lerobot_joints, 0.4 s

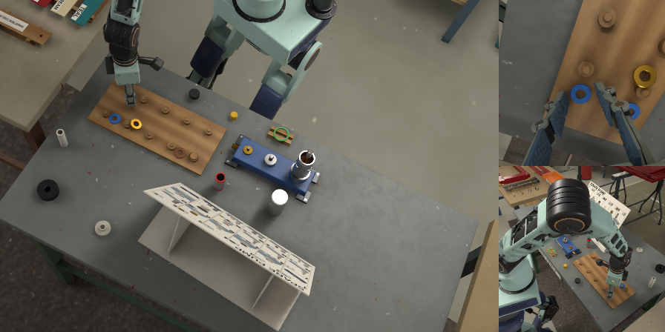R joints 48 41 39 120 -46 36 62, 428 -111 32, -1 0 -100, 63 78 -1, 45. Torso joints 354. Base. Camera 978 559 1495, -38 -18 -91, -64 75 12
{"j1.pos": 48.4, "j2.pos": 41.0, "j3.pos": 39.5, "j4.pos": 119.8, "j5.pos": -45.8, "j6.pos": 35.9, "j7.pos": 62.2, "grip.pos": 33, "t1.pos": 353.7, "forward.pos": 0.0, "left.pos": 0.0, "turn_left.pos": 0.0}

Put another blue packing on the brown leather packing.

{"j1.pos": 48.2, "j2.pos": 41.1, "j3.pos": 39.1, "j4.pos": 119.8, "j5.pos": -45.9, "j6.pos": 35.6, "j7.pos": 62.6, "grip.pos": 16, "t1.pos": 353.5, "forward.pos": 0.0, "left.pos": 0.0, "turn_left.pos": 0.0}
